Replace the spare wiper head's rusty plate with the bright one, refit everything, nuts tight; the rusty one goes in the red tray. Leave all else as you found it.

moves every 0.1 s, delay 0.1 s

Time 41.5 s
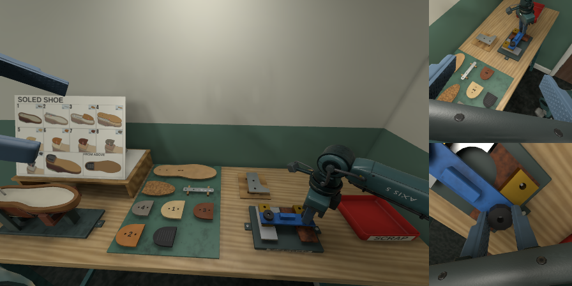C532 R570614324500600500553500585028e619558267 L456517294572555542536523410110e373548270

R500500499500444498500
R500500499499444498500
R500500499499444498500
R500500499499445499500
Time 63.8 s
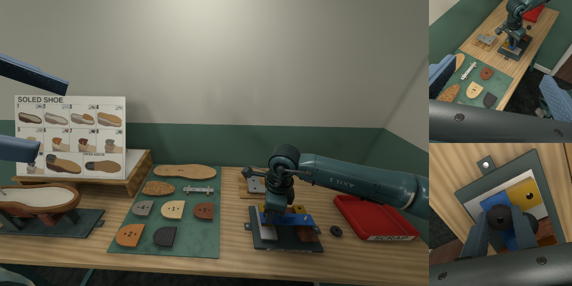C532 R542615325500600500519500598028e603554283 L456517294572555543536523410110e373548270

R499499500500444498500
R499499500500444498500
R499499500500444498500
R499499500500444498500
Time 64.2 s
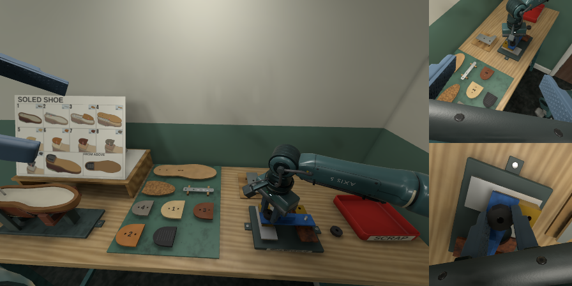C532 R542615325500600500441500581028e603552283 L456517294572555542536523410110e373548270

R499499500499444498500
R499499499499444497500
R499499499499444497500
R500499499499444497500
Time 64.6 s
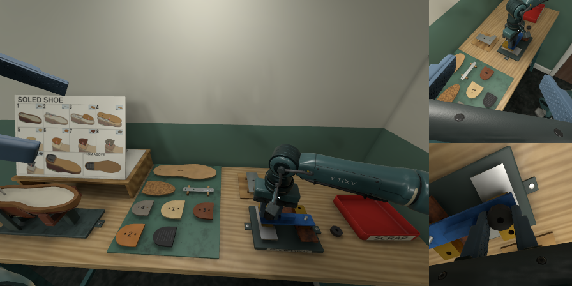C532 R541615326500600501401500512028e603551283 L456517294572555542536523410110e373548270

R500499499499444497500
R500499499499448497500
R500499500500467497500
hold
